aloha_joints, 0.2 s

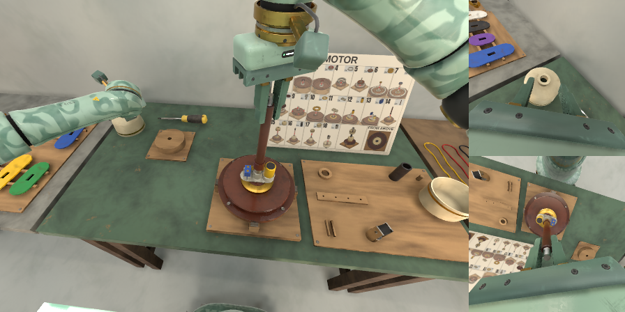R joints 103 12 -65 96 -150 155 172, 435 -23 289, 0 0 -100, -47 88 0, 18. L joints 81 49 -84 84 51 -90 -62, 663 435 99, 58 56 -59, 70 -72 0, 49. Torso joints 289. Base. Head 6 50. Camera 162 8 495, 64 6 -77, 10 -100 0
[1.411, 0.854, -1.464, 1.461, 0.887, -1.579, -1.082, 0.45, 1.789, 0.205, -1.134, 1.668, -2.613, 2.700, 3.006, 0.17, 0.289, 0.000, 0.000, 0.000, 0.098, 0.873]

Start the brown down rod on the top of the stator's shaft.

[1.411, 0.853, -1.464, 1.459, 0.887, -1.579, -1.084, 0.45, 1.770, 0.206, -1.126, 1.679, -2.619, 2.693, 3.016, 0.27, 0.289, 0.000, 0.000, 0.000, 0.100, 0.874]
